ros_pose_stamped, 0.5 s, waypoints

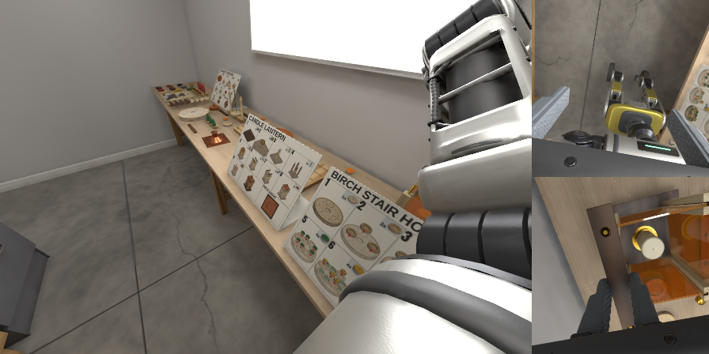R 112 -708 1045, 1 0 -100, 0 100 0, 21. L 305 152 1414, 0 0 -100, 0 -100 0, 110. Base. Head -35 40. Camera 110 -49 1372, 63 -44 -64, -57 -82 0
right_pose: {position: {x: 0.1122, y: -0.7085, z: 1.0455}, orientation: {x: 0.000, y: 1.000, z: 0.000, w: 0.003}}
right_gripper: {position: 0.0213}
left_pose: {position: {x: 0.3053, y: 0.1522, z: 1.4141}, orientation: {x: -1.000, y: 0.000, z: 0.001, w: 0.000}}
left_gripper: {position: 0.1100}
base: {forward: 0.0000, left: 0.0000, turn_left: 0.000}
head: {pan: -0.609, tilt: 0.696}

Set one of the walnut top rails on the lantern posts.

right_pose: {position: {x: 0.1123, y: -0.7085, z: 1.0329}, orientation: {x: 0.000, y: 1.000, z: 0.000, w: 0.003}}
right_gripper: {position: 0.0000}
left_pose: {position: {x: 0.3052, y: 0.1523, z: 1.4141}, orientation: {x: -1.000, y: 0.000, z: 0.001, w: 0.000}}
base: {forward: 0.0001, left: 0.0000, turn_left: 0.000}
